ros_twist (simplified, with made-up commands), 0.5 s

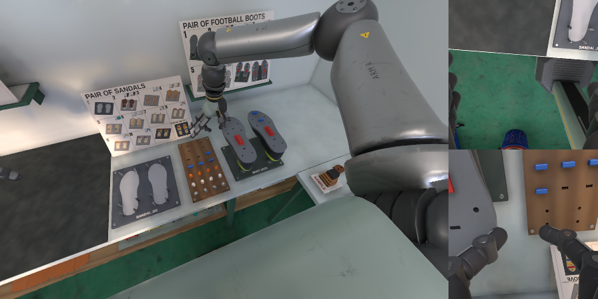R 588 -164 167, 1 3 -100, 1 100 3, 31, tips 0 -25 145, 23 100 131, 0 24 147, -23 100 131. L 453 425 333, 0 0 -100, 0 -100 0, 126, tips 0 76 145, 23 -74 147, 0 -74 147, -23 -74 147. Base. Head -21 53. Camera 124 -25 661, 56 -22 -80, -36 -93 0

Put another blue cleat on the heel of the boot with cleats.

right_twist: {linear: {x: 0.000, y: 0.075, z: -0.183}, angular: {x: 0.01, y: 0.00, z: 0.00}}
right_gripper: {position: 0.032}
right_thumb: {thumb_x: 0.000, thumb_y: 0.000, thumb_z: 0.000}
right_index: {index_x: 0.000, index_y: 0.000, index_z: 0.000}
right_middle: {middle_x: 0.000, middle_y: 0.000, middle_z: 0.000}
right_ring: {ring_x: 0.000, ring_y: 0.000, ring_z: 0.000}
left_twist: {linear: {x: 0.001, y: 0.000, z: 0.000}, angular: {x: 0.00, y: 0.00, z: 0.00}}
left_gripper: {position: 0.126}
left_thumb: {thumb_x: 0.000, thumb_y: 0.000, thumb_z: 0.000}
left_index: {index_x: 0.000, index_y: 0.000, index_z: 0.000}
left_middle: {middle_x: 0.000, middle_y: 0.000, middle_z: 0.000}
left_ring: {ring_x: 0.000, ring_y: 0.000, ring_z: 0.000}
cmd_vel: {linear: {x: 0.000, y: 0.000}, angular: {z: 0.000}}
head: {pan: 0.00, tilt: 0.00}
